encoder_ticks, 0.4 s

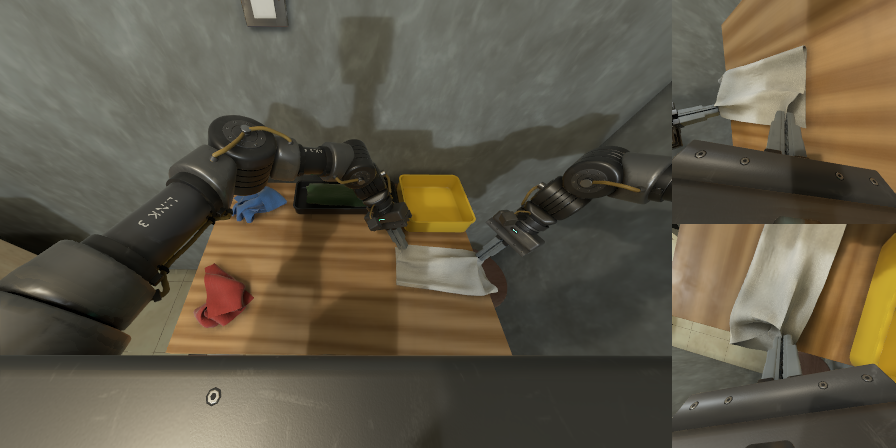R joints 97 64 -121 102 -60 23 11, 411 -401 44, -19 39 -90, 90 44 0, 2. L joints 84 -11 -115 63 -36 37 -29, 443 -185 44, -43 -51 -74, 30 69 -66, 2. Torso joints 718. Base. Head 0 55. Camera 122 0 603, 57 0 -82, 0 -100 0
3149,2776,666,3203,1368,2309,2171,2,3007,1917,744,2766,1637,2472,1718,2,718,0,0,2048,2048,2674

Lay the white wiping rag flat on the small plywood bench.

3136,2769,665,3190,1378,2308,2164,3,3009,1904,731,2751,1634,2472,1711,3,718,0,0,2048,2049,2674
